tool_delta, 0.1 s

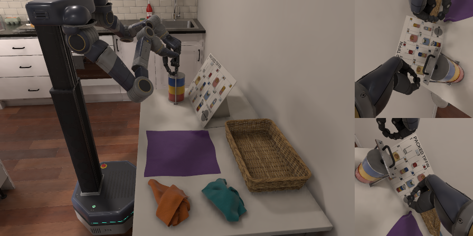R -17 512 1209, 20 95 -24, 88 -7 48, 7, tips 15 30 124, 17 58 126, 7 45 62, -10 43 56, -22 42 51. L -7 509 1418, 21 95 22, -82 5 57, 6, tips 15 -30 124, 16 -58 126, 7 -45 63, -10 -43 56, -22 -42 51. Base. Camera 1604, 0 55 83, 100 0 0

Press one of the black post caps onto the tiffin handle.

R500500500500500500493t501509498i500491498m500500500r500500500l500500500 L500500509500500500494t502488497i502512496m500500500r500500500l500500500 B500500500
